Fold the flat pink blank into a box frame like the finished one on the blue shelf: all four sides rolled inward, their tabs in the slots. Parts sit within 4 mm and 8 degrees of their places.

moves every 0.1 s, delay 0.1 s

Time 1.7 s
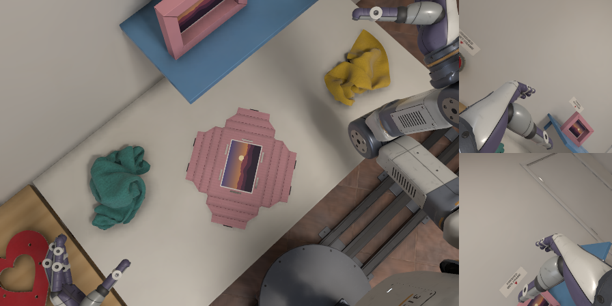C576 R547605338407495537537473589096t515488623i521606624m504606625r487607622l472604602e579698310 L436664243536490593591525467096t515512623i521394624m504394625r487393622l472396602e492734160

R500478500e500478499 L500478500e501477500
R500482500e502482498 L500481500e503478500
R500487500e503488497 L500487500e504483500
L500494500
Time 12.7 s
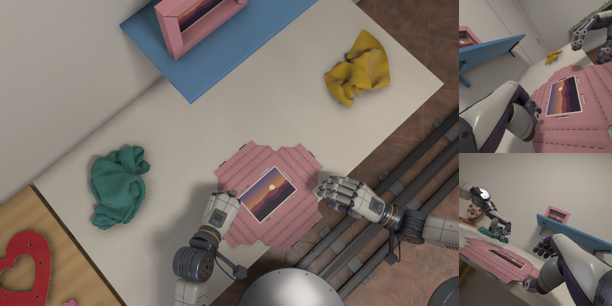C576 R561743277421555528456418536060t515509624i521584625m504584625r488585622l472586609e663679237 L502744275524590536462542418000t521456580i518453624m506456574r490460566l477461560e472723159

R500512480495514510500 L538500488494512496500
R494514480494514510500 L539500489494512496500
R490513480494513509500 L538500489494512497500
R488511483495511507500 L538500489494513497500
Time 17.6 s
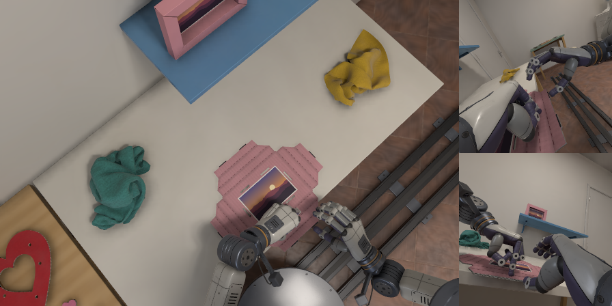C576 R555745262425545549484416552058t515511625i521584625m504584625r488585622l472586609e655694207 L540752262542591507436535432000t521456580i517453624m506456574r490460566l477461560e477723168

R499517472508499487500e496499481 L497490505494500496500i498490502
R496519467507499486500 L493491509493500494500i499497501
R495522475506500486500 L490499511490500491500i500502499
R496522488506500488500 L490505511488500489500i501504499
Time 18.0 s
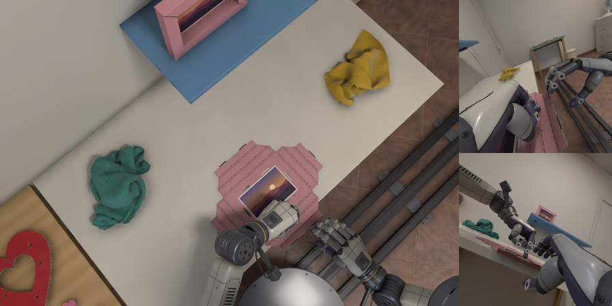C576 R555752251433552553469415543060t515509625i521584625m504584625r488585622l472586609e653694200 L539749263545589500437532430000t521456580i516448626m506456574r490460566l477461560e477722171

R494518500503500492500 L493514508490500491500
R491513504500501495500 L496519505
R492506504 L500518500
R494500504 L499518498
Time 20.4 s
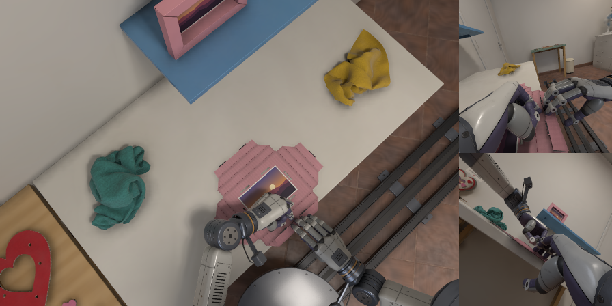C576 R545759257440556557459417539063t515509624i521586625m504588626r488585622l472586609e645703198 L537752266556582491441533426000t521456580i517453624m506456574r490460566l477461560e478721176

R508494494500500500500 Li498496501
R510498491501500501500m500494499
R511505489502500503500i500500501 L500515498i498495501
R511513490502499503500i500503501m500491499
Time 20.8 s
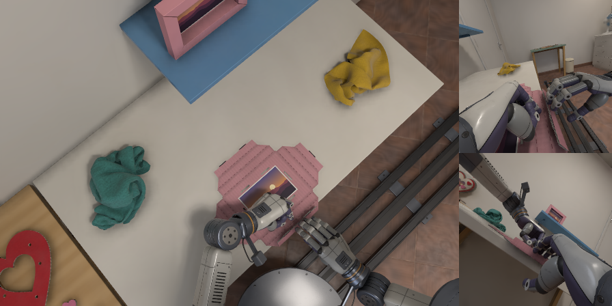C576 R547756254440555558460417538061t515509624i521581624m504588626r488585622l472586609e647700197 L537752266556582491441532426000t521456580i517453624m506456574r490460566l477461560e478721176

R508523493502499503500m500489499 L500516498i498494502
R502530500502500503500m500485499 L500518498
R495532506501500502500m500479499 L501519498497500501500
R490527512500500501500m500473499 L501520498i498495501
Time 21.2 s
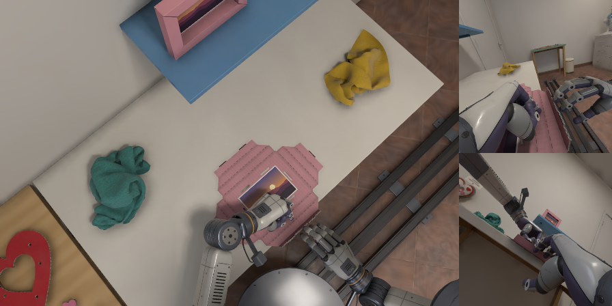C576 R550761251436547561465412532070t515509625i521584625m504603624r488585622l472586609e645703198 L537752266556582491441532426000t521456580i517452625m506456574r490460566l477461560e478721176

R489519515498499500500m500465500 L501520498497500501500
R492510512m501458500 L501520498
R497500506m501455497r500501500 L501520498497500502500i498494502
R499493503497500498500m501455496 L501520498496500501500
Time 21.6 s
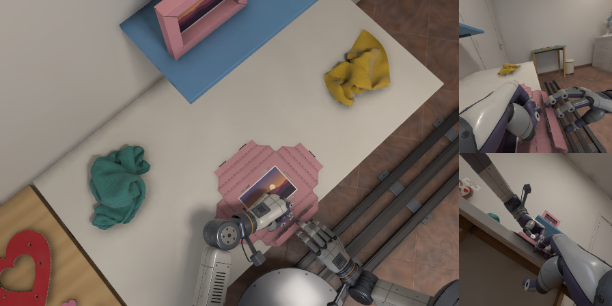C576 R546765255434542562469409529072t515509624i521583625m503608625r488581621l472586609e640709202 L537752266558581490442533426000t521456580i517453624m506456574r490460566l477461560e479721176

R499490504i500505500m502453493r499509501
R499489504498500499500i500510500m502454491 L501520497i498494501
R499489504498500499500i500515500r499517501 L501520496497500502500i498494501
R499489504498500499500i500520501r499521501 L502520496496500502500
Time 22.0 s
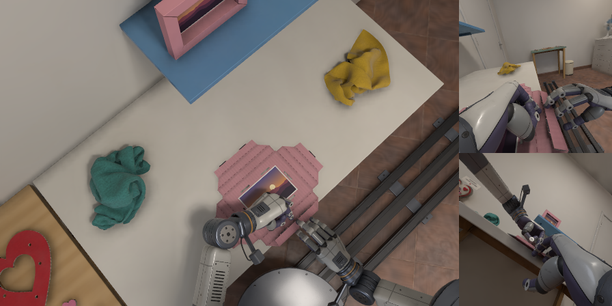C576 R546761256435545562467411531060t515509625i521571624m503596627r488570620l472586609e642707200 L537752267559580489442533425000t521456580i517453624m506456574r490460566l477461560e479721176

R498491505i500524501r499524501 Li498493502
R497493506i500528501r499526501
Ri500531500r498529501 Li498492502
Ri500535499r498531501 L502521496
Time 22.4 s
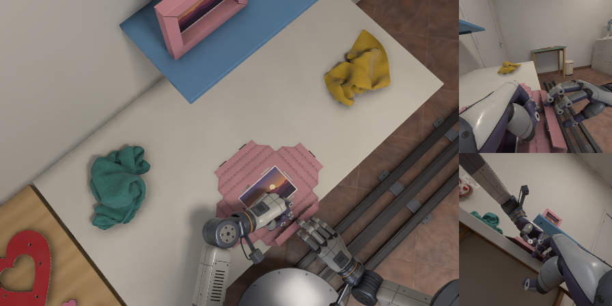C576 R546759256436548561466412533057t515509625i521568624m503594628r488569619l472586609e643705199 L537752266559580488442532425000t521456580i517452624m506456574r490460566l477461560e479721176

Ri500537498r498533500 Li498492502
Ri500540497r498535500 Li497490502
Ri500542496m502461490
Ri500543495m502460490r498536499 Li497489502
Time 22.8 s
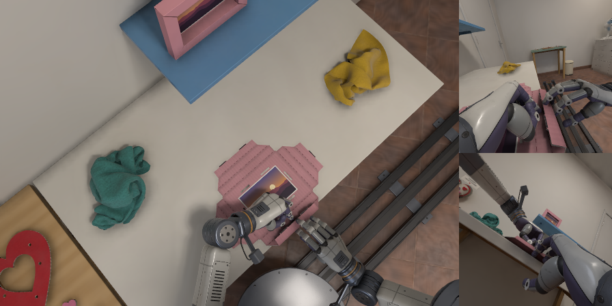C576 R546759256436547561466412533060t515509625i521572624m503596628r488572619l472586609e644705200 L537752266559580488442532425000t521456580i517452624m506456574r490460566l477461560e479721176

Ri500543494r498538498
Rr498539497 Li497488502
Rr498539496
Li497488502
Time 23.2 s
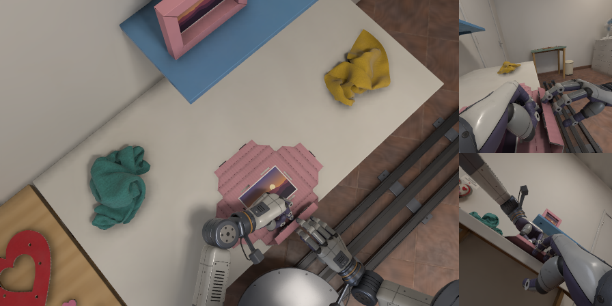C576 R546759256436547561466412533065t515509625i520577625m503602627r488577620l472586609e643705199 L537752266559580488442532425000t521456580i517452625m506456574r490460566l477461560e479721176

Li497487502
Rr498537496
hold
Ri501537493 Li496487502
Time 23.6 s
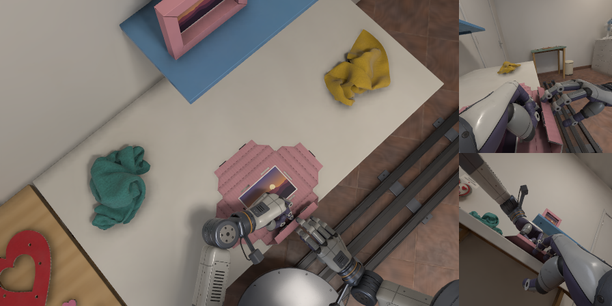C576 R546759256436547561466412533068t515509625i520579625m503604627r488579620l472586609e643705199 L537752266559580488442532425000t521456580i517451625m506456574r490460566l477461560e479721176

Ri501537493r498537495 Li496486502
hold
hold
Ri502537493m503452491
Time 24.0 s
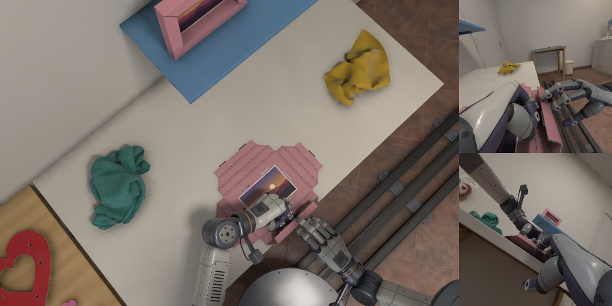C576 R546759256437547561466412533068t515509625i520579625m503605627r488579620l472586609e643705199 L536752266559580488442532425000t521456580i517451625m506456574r490460566l477461560e479721176

R498497505501499500500 Li496486502
hold
hold
hold
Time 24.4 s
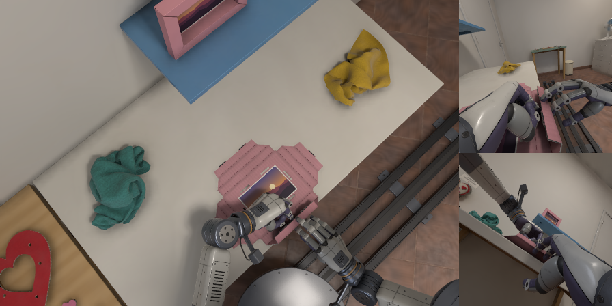C576 R546759256437548561466412533069t515509625i521580626m503606627r488580621l472586609e643705199 L536752266559580488442532425000t521456580i517450625m506456574r490460566l477461560e479721176

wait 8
Ri502536493
Rr497536495
hold
hold
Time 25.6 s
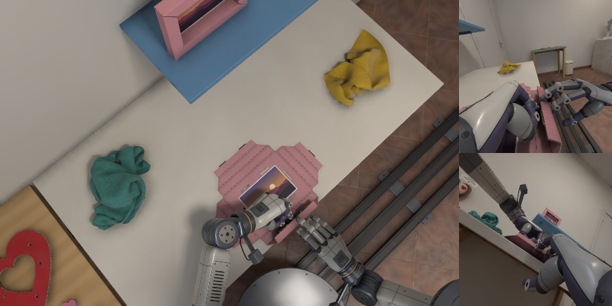C576 R546759256437548561466412534069t515509625i521580626m503606626r488580621l472586609e643705199 L536752266559580488442532425000t521456580i517450625m506456574r490460566l477461560e479721176

hold
hold
hold
Rr496536495
hold
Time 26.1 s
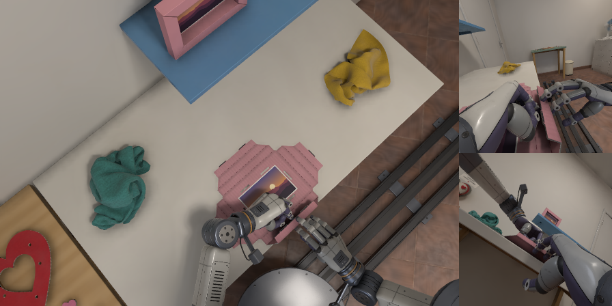C576 R546759256437548561466412534070t515509625i521580626m503606626r488581621l472586609e643705199 L536752266559580488442532425000t521456580i517450625m506456574r490460566l477461560e479721176

hold
R496496505
R495496506i503534493
R495496506
